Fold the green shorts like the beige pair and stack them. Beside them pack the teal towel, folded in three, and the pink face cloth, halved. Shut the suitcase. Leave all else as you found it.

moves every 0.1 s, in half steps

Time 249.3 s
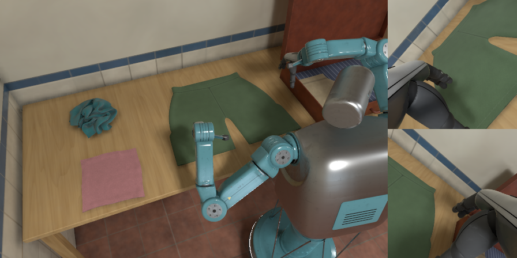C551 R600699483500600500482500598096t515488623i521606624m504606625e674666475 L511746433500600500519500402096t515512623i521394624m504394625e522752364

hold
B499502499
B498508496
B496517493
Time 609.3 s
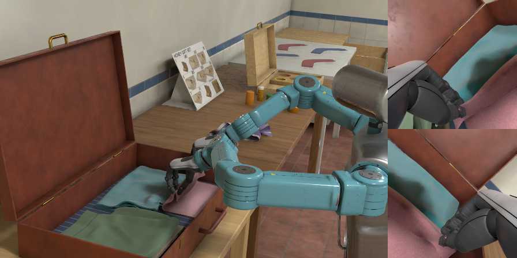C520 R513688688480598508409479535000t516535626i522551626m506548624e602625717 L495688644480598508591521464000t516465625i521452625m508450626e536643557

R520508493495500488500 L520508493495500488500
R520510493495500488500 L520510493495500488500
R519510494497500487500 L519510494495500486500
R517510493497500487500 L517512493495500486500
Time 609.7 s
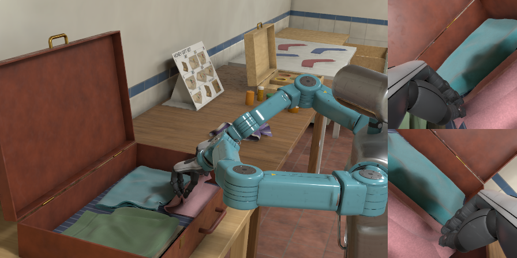C520 R518690686490599504407489536000t516535626i522550626m506548624e602624718 L501690642490599504593511464000t516465625i521452625m508450626e536643557

R519510491495500488500 L517512493495500488500
R519512491495500488500 L517512493495500488500
R519514494495500488500 L517512493495500488500
R517514493495500488500 L517514493495500488500
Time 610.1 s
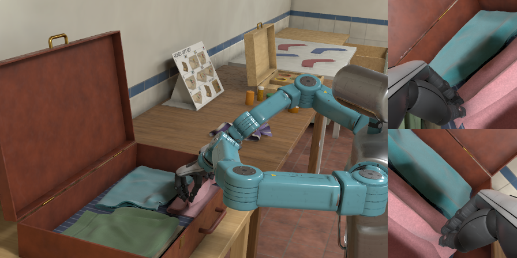C520 R522692684497600501407497536000t516535626i522550626m506548624e603624718 L504693640498600501593502463000t516465625i521452625m508450626e536644557

R517514493495500488500 L516514494496500490500
R516514494496500490500 L516514494496500490500
R514514495496500490500e499500498 L514514495496500490500
R513512497498500491500e499500498 L510512496496500493500
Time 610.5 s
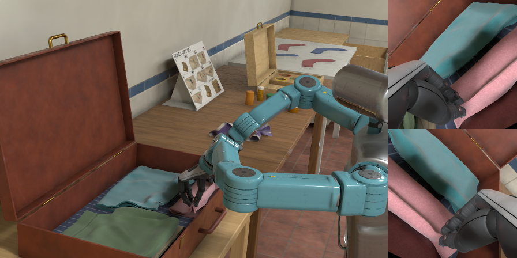C520 R526696683506600497407507536000t516535626i522550626m506548624e602625718 L509696639506600498593493463000t516465625i521452625m508450626e536645557

R509508498498500494500e500500500 L509510498498500494500
R506508498 L506508498
hold
hold
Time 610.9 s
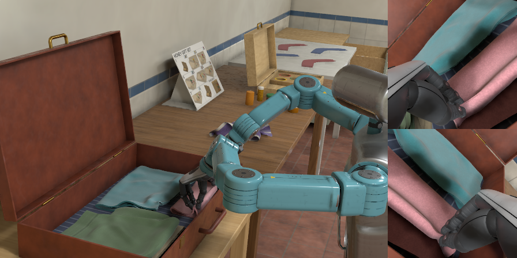C520 R528697682509600496407510536000t516535626i522550626m506548624e602625718 L510698638509600496593490463000t516465625i521452625m508450626e536645557

hold
R500502500499500496500 L500500500499500496500
R498502501498500491500 L498502501496500493500
R498504501496500490500 L498504501495500488500e501492513
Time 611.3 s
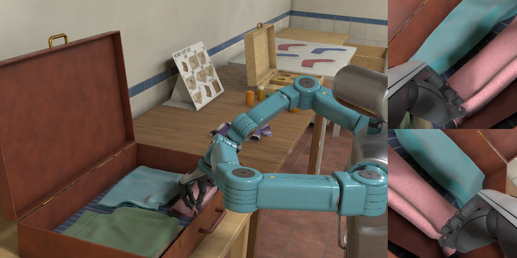C520 R528698682513599495408514536000t516535626i522550626m506548624e602625718 L510698638513599495592486464000t516465625i521452625m508450626e536645558

R497504503494500487500 L496504501494500487500
R496504501494500484500 L496502501495500486500
R497506500495498486500 L496504501495498486500
R497504500496498490500 L497504500495498488500
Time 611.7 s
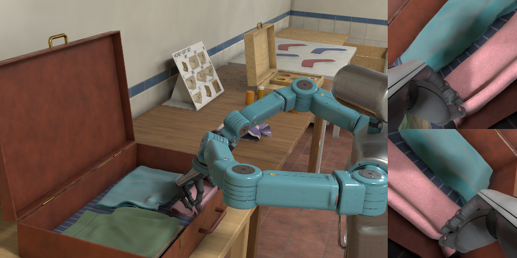C520 R528698682523597491409525535000t515535626i522550626m506548624e600627716 L509699638523597491590475465000t516465625i521452625m508450626e536644561

R498502501496500493500 L500502500496500493500
R500502500 L501502502499502496500
R500502500499500498500
L500500500
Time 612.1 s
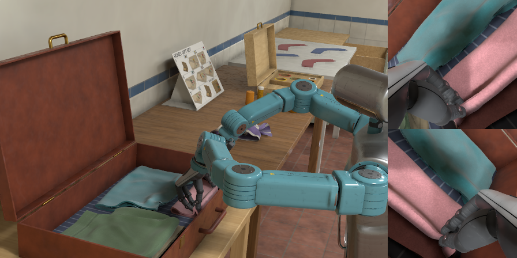C520 R528699682526596490410528534000t515535626i522550626m506548624e599628715 L510699638526596490589472465000t516465625i521452625m508450626e536645562

hold
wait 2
R500500500t504536484i497478489m499493496 Lt503467485i497519490m497510494
R502500499t502519492i499494496m498503498 L502500499t501483493i499504497m497500497
R504498499t500499498i500511500m498514501 L504498499t499502498i500487500m497488499
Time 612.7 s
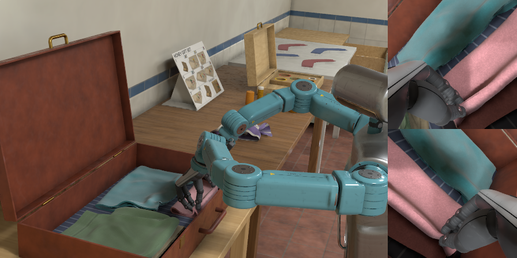C520 R528699682526596490410528534000t515535626i522551626m506549624e599628715 L510699638526596490589473465000t516465625i522450625m507449625e536645562

R506498498t500491499i500516501m499514501 L506498498t499509499i500482500m497487500
R506498498t500488499i499516499m499516501 L506496498t499511500i500483499m497485500
R506498498t500491500i499510499m499509501 L506498498t500508501i500490500m499491501
R506498498t500497500i500503499 L506498498t500503501i500497501m500496501
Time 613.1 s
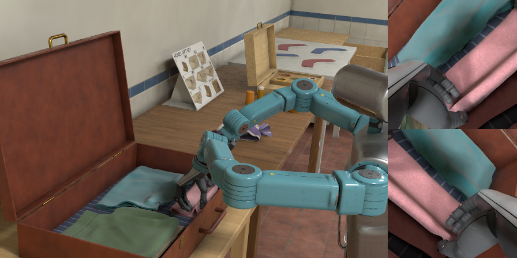C520 R529698682525596490410527534027t515526624i521568625m504568625e600627716 L511698638526596490589473465028t515474624i521431625m504432625e536644561

R507498496m500500501 L507498496i500501501
R506498498i500499500m500499500 L506498498t500499500m500501500
R504498499 L504498499
hold
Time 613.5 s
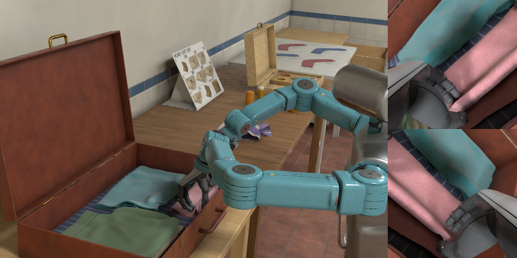C520 R530698681525596490410527534027t515526624i521568625m504567625e600627716 L512698637526596490589473465026t515474624i521433626m504433626e536644561

hold
R500494500 L500494500
R500486500 L500488500
R500476500501500502500 L500476500500500503500
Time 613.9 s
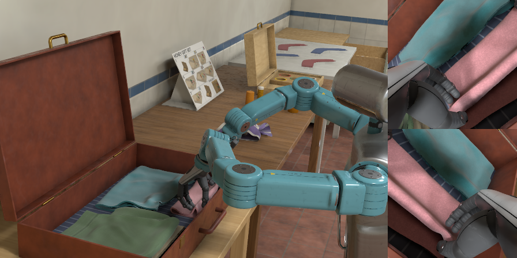C520 R530696681525596490410527535027t515526624i521568625m504567625e601626716 L512696637526596490589473465026t515474624i521433626m504433626e536644561

R500468500503500503500 L498468501501500504500
R498456501504500507500 L497456500502500506500
R496448501504500510500 L496448501502500509500
R494440502504500510500 L494440502505500512500e502466493
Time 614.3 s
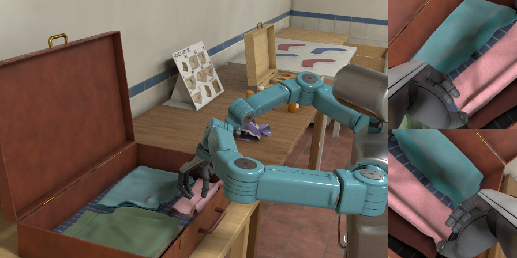C520 R529686682520598492409521535027t515526624i521568625m504567625e603622717 L511686637520598492591479464026t515474624i521433626m504433626e536640560

R494438502505500512500 L494436502505500512500
R494438502505500512500e514464498 L494438502505500512500e502478496
R494442502505500512500 L494442502505500512500e503472497
R496454501504500510500 L496454501504500510500
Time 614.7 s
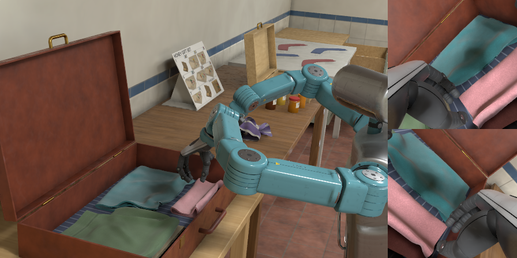C520 R528673682511599496407512536027t515526624i521568625m504567625e606615717 L510673638511599496592488464026t515474624i521433626m504433626e537633559

R500466500502500506500 L500466500
R500482500 L500482500500500503500
hold
hold
hold
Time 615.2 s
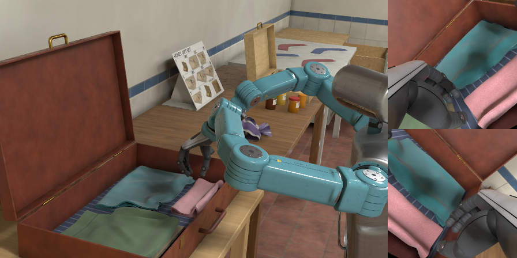C520 R528670682510599496407510536027t515526624i521568625m504567625e607613717 L510670638509599496593490464026t515474624i521433626m504433626e537631559

R498504501500500503500t500497500i500503500m500504500 L498504501501500502500t500502500i500497500m500497500
R496506501t500491500i500509500m500509500 L497506503503500503500t500508500i500492500m500492500
R494510502501500504500t500486500i500514500m500514500 L496510501501500504500t500513500i500487500m500487500
R493512504502500506500t500483500i500517500m500517500 L494512502502500506500t500517500i500484500m500484500
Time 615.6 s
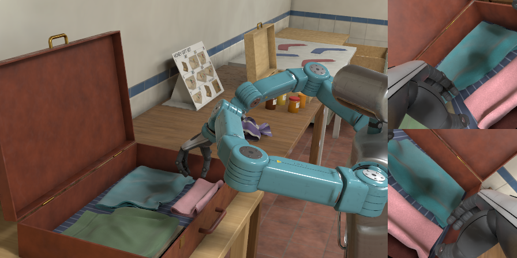C520 R527671683507600497407508536043t515518624i521576625m504576625e607613717 L509671638507600497593492463041t515481624i521425626m504425626e537631558

R491514505504500507500t500482500i500517500m500518500 L493516504504500507500t500518500i500483500m500483500
R490516506504500507500t500482500i500515501m500518500 L493518504504500507500t500518500i500482500m500482500
R490520504502500509500i500511500 L491518502502500509500t500514500i500487500m500487500
R491520502504500510500i500506500 L493518504502500509500
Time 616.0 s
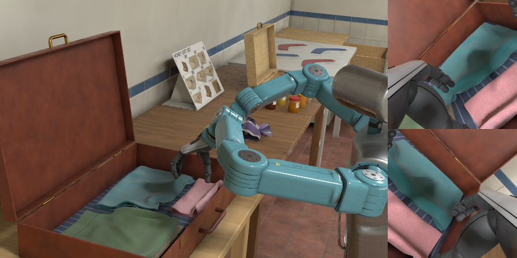C520 R525674684503600499407503536083t515498625i521595626m504596626e606615717 L507674639502600499593497463080t515501625i521405626m504405626e537634557

R494520502505500509500t500498500 L495520504504500507500
R497518503502500509500 L496520501505500509500
R498518501502500509500 L497520500504500510500
R498518501504500510500 L500520500502500509500
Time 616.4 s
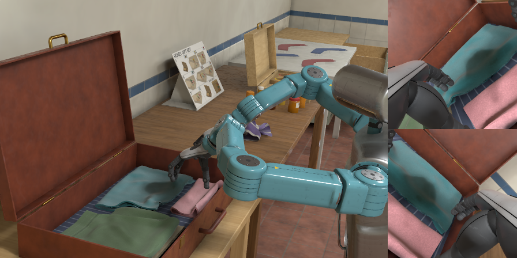C520 R524679684495600502407495536090t515494624i521599626m504599625e606616718 L506679640495600502593505463090t515506625i521401626m504401626e536636556

R500520500504500510500 L500520500502500509500
R500520500504500507500 L500518500505500509500
R500520500504500507500 L502518499505500509500
R502520499502500509500 L502520499502500509500
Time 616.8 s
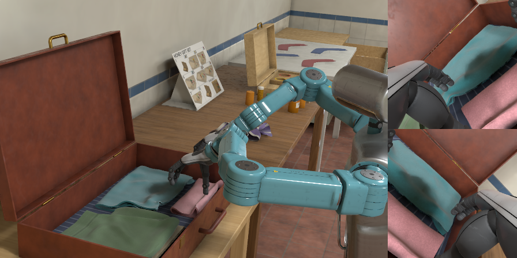C520 R523683684489599504407488536090t515494624i521599626m504599625e606618719 L506683640488599505592512464090t515506625i521401626m504401626e536639555

R503520500502500509500 L500520500502500509500e500506497
R500520500504500507500 L501520502504500507500
R499522498 L500522500
R499524498 L497524500
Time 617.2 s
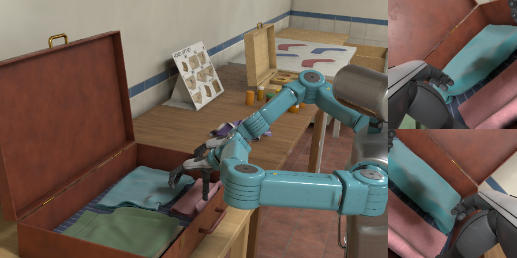C520 R523687684484598506408483535090t515494624i521599626m504599625e605621720 L506687640484598507592518464090t515506625i521401626m504401626e536641554

R497522503 L496522501
R497520503e495506497 L497520503
R497516500e496500495 L498516501
R496510501e496506498 L497512500
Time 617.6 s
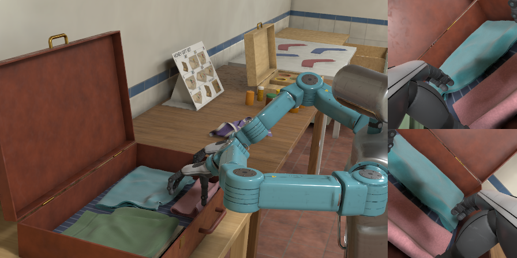C520 R522692685484598507408483535090t515494624i521599626m504599625e604623719 L505692640484598507592517464090t515506625i521401626m504401626e536644554

R494506502e497506500 L494506502
R491504505e496506498 L490504504
R488500505e496500495 L488500505
R486500505 L487500506
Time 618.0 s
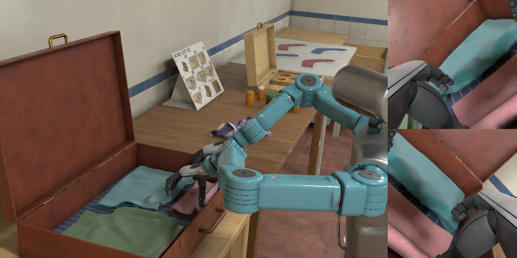C520 R521692685484598506408483535090t515494624i521599626m504599625e603624719 L503692641484598507592518464090t515506625i521401626m504401626e536644555

R484500506 L484502506
R486502505498500501500 L484502506
R486502505 L486500505
R487502506 L488500505
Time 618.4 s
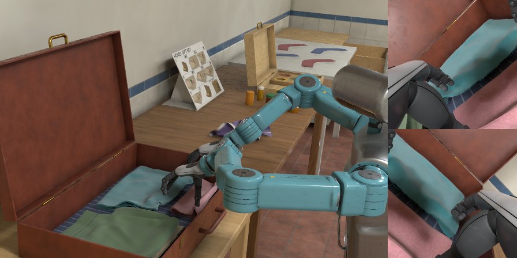C520 R518693686484598506408483536090t515494624i521599626m504599625e602624718 L500693642484598507592518464090t515506625i521401626m504401626e536645556

R488502505 L490502504
R491500502 L491502502
R496500501 L494500502
hold
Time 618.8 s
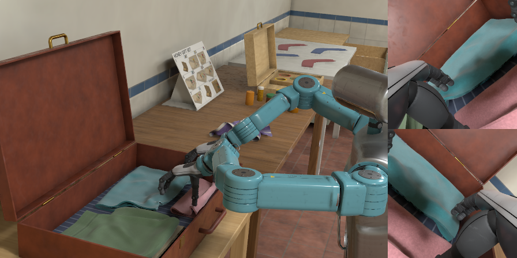C520 R516693687483598506408482536090t515494624i521599626m504599625e602625717 L498693643484598507592518464090t515506625i521401626m504401626e536645557

hold
hold
R498502501 L498504501
R496506501 L498506501
R496508501 L497508500
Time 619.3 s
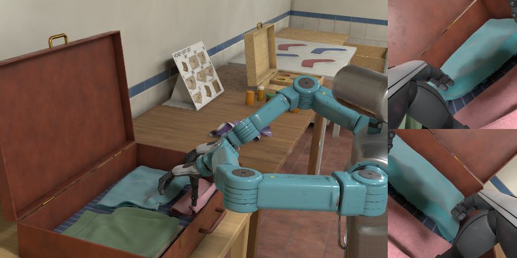C520 R515693687483598506408482536090t515494624i521599626m504599625e601625717 L498694643484598507592518464090t515506625i521401626m504401626e536645557

R498508501 L497508500
R504508499 L502508499
R506508498 L507508499e500496500
R509508495 L510508496
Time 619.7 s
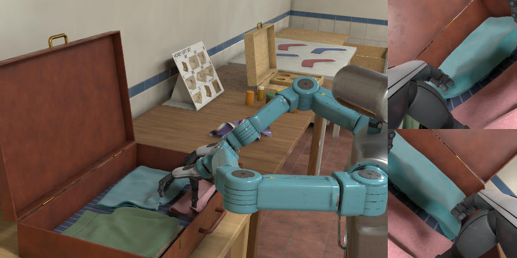C520 R516695687483598506408482536090t515494624i521599626m504599625e601626717 L498695643484598506592517464090t515506625i521401626m504401626e536646557

R510506496 L510506496
R513506497 L512508495
R513508497 L513506494
R512506495 L513506494
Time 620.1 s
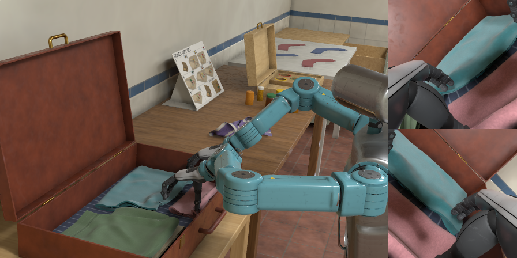C520 R518696686483598506408482536090t515494624i521599626m504599625e602627718 L501697642484598507592518464090t515506625i521401626m504401626e536646556

R512506495 L512504495
R512504495 L510504496
R510502496 L510502496
R510500496 L510500496
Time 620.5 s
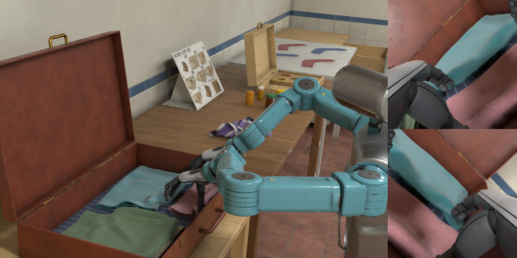C520 R521697685483598506408482536090t515494624i521599626m504599625e603627719 L503697641484598507592518464090t515506625i521401626m504401626e536647555

R507500496 L507500496
hold
hold
hold
R500496500 L500496500
